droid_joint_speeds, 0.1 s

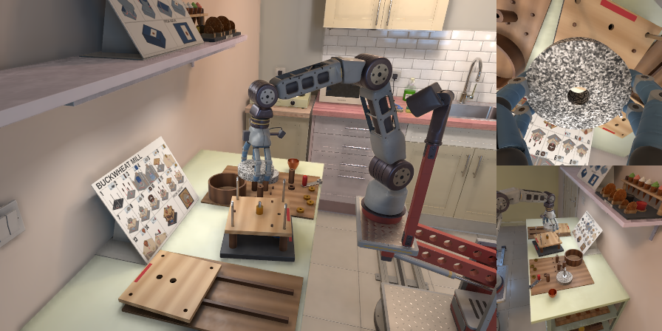R joints -33 19 85 1 72 -90, 781 314 247, 6 6 -100, -55 84 1, 104, tips 19 -60 147, 18 60 147, -18 58 147, -18 -62 147. Torso joints 338. Base. Camera 554 1312 746, 22 -88 -43, -97 -25 1

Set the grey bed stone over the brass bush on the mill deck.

[-0.22, 0.07, 0.26, -0.04, -0.33, 0.13, 0.29, 0.000, 0.000, 0.000, 0.000, 0.000, 0.000, 0.000, 0.000, 0.000, 0.000, 0.000, 0.000, 0.000, 0.000, 0.000, 0.00]
